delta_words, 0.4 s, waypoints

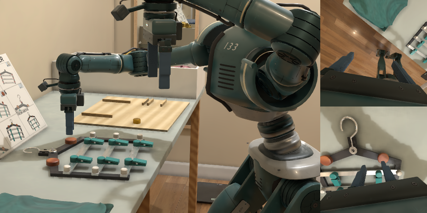R -278 488 1607, -1 100 0, -9 -1 100, 43. L -1 210 1069, 0 100 0, -20 0 98, 110. Base. Camera 556, 0 25 97, 100 -2 0

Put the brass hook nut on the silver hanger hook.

R right 91 down 4 away 130 ccw 25 tipright 1 L right 0 B500500500
